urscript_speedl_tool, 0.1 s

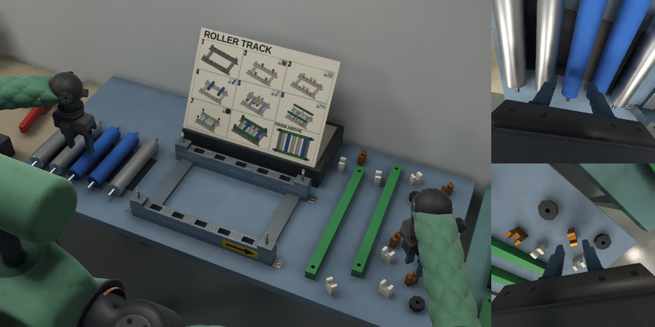R 395 1249 936, 0 100 0, 40 0 -92, 34. L -487 1234 1356, 0 100 0, 90 0 -43, 57. Base. Camera 1322, -1 69 72, 100 1 0

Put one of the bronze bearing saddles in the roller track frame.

speedl(in_tool([0.011, 0.002, 0.053, 0.00, -0.01, -0.04]), a=5) # right
rq_move(176) # right
speedl(in_tool([0.000, 0.000, 0.000, 0.00, 0.00, 0.00]), a=5) # left
rq_move(123) # left
set_base([0.000, 0.000, 0.00])
